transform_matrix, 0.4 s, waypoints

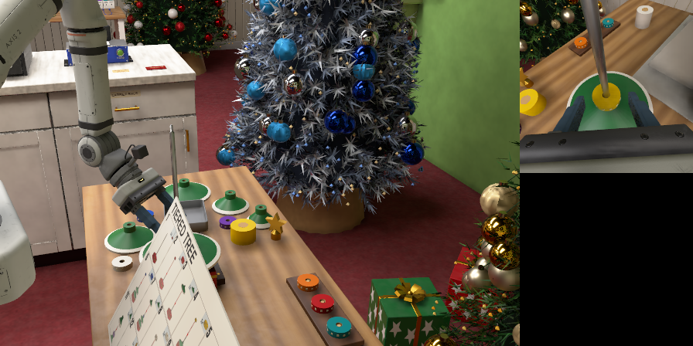R 459 31 859, 41 -65 -64, -85 -52 -1, 64. Camera 83 -911 1429, 49 77 -41, 84 -54 0
matrix: 0.327 -0.854 0.405 0.459 -0.551 -0.520 -0.652 0.031 0.768 -0.010 -0.641 0.859; gripper: 0.064

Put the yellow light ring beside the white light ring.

matrix: 0.324 -0.856 0.404 0.470 -0.551 -0.518 -0.654 0.015 0.769 -0.011 -0.639 0.846
